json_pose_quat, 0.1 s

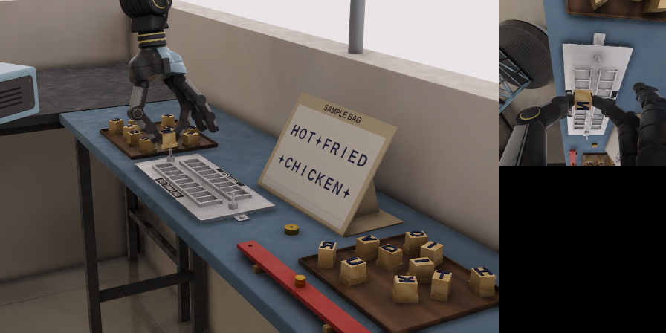R 500 -139 100, -8 -19 -98, 85 -53 4, 24, tips 0 -25 175, 30 96 176, 0 23 178, -30 96 176. Camera -701 -1039 535, 82 47 -33, 50 -87 0
{"arm": {"position": [0.500, -0.139, 0.100], "rotation": [0.067, 0.870, 0.482, -0.081], "gripper": 0.024, "thumb": [0.000, -0.025, 0.175], "index": [0.030, 0.096, 0.176], "middle": [0.000, 0.023, 0.178], "ring": [-0.030, 0.096, 0.176]}}

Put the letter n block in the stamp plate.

{"arm": {"position": [0.494, -0.144, 0.089], "rotation": [0.066, 0.872, 0.478, -0.086], "gripper": 0.009, "thumb": [0.000, -0.013, 0.172], "index": [0.030, 0.095, 0.176], "middle": [0.000, 0.005, 0.171], "ring": [-0.030, 0.095, 0.176]}}
